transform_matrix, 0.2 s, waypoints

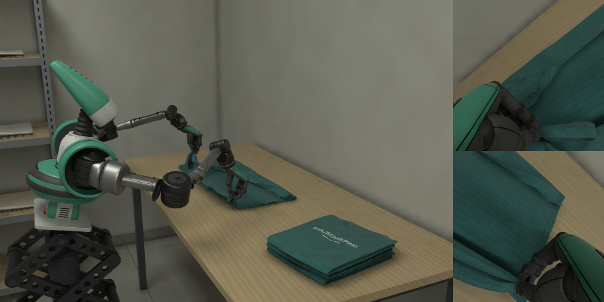R 631 -135 55, -21 1 -98, 98 0 -21, 0, tips 16 36 124, 21 52 126, 7 51 125, -13 47 121, -28 49 109. L 625 318 131, 0 0 -100, -100 -5 0, 0, tips 15 -40 125, 21 -52 126, 5 -49 126, -12 -47 121, -27 -49 110. Base. Camera -59 -1741 707, 37 89 -26, 92 -39 -2
right matrix: 0.003 0.979 -0.205 0.631 1.000 -0.001 0.007 -0.135 0.007 -0.205 -0.979 0.055; gripper: 0.000; thumb: 0.016 0.036 0.124; index: 0.021 0.052 0.126; middle: 0.007 0.051 0.125; ring: -0.013 0.047 0.121; little: -0.028 0.049 0.109
left matrix: 0.051 -0.999 0.004 0.625 -0.999 -0.051 0.003 0.318 -0.003 -0.004 -1.000 0.131; gripper: 0.000; thumb: 0.015 -0.040 0.125; index: 0.021 -0.052 0.126; middle: 0.005 -0.049 0.126; ring: -0.012 -0.047 0.121; little: -0.027 -0.049 0.110
base: 0.000 0.000 0.000

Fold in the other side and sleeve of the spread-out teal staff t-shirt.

right matrix: 0.003 0.974 -0.227 0.638 1.000 -0.002 0.005 -0.135 0.005 -0.227 -0.974 0.053; thumb: 0.021 0.076 0.102; index: 0.019 0.027 0.113; middle: 0.005 0.039 0.119; little: -0.028 0.048 0.109
left matrix: 0.024 -0.999 0.023 0.652 -1.000 -0.024 0.004 0.319 -0.004 -0.023 -1.000 0.126; thumb: 0.021 -0.080 0.101; index: 0.019 -0.028 0.114; middle: 0.005 -0.035 0.119
